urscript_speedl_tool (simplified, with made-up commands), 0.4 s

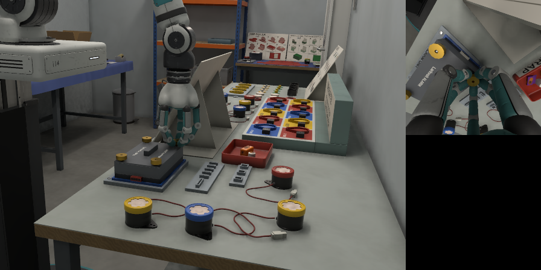R -54 297 981, 0 100 -1, 91 0 -41, 19, tips 0 -18 145, 17 -5 145, 11 14 146, -10 14 146, -17 -6 146. Base. Camera 1168, 1 28 96, 100 -4 0

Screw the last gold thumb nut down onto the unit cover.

speedl(in_tool([0.000, -0.002, 0.000, 0.00, 0.00, 0.36]), a=5)
rq_move(220)
set_thumb([0.000, -0.023, 0.010])
set_index([0.029, -0.010, 0.015])
set_middle([0.019, 0.030, 0.018])
set_ring([-0.015, 0.024, 0.013])
set_little([-0.032, -0.004, 0.015])
set_base([0.000, 0.000, 0.000])
